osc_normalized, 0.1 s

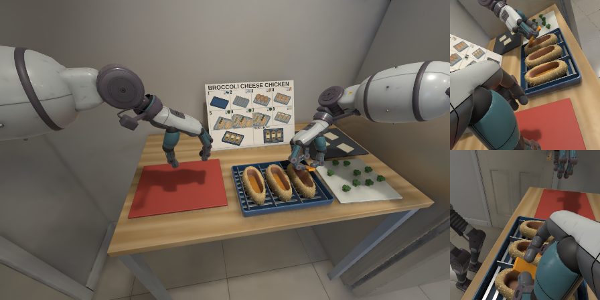R 611 -349 955, -51 2 -86, 1 100 1, 8, tips 25 37 133, 27 76 135, 9 55 79. L 639 35 1029, -1 1 -100, -29 96 1, 67, tips 22 -14 153, 30 -101 155, 6 -102 155. Base. Camera 232 -13 1369, 78 -11 -61, -14 -99 0

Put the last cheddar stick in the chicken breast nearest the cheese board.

[0.001, -0.002, -0.029, 0.000, 0.000, 0.000, 1.00, 0.000, 0.000, 0.000, 0.000, 0.000, 0.000, 0.000, 0.000, 0.000, 0.000, 0.000, 0.000, 0.000, 0.000, 0.000, -0.14, 0.000, 0.000, 0.000, 0.000, 0.000, 0.000, 0.000, 0.000, 0.000, 0.000, 0.000, 0.000]
